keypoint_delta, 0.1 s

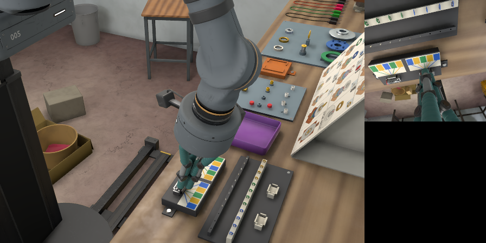R 3 545 538, -21 96 17, 7 19 -98, 2. Camera 1391, 0 60 80, 100 1 0

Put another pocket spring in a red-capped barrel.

R499503501500501496500499504
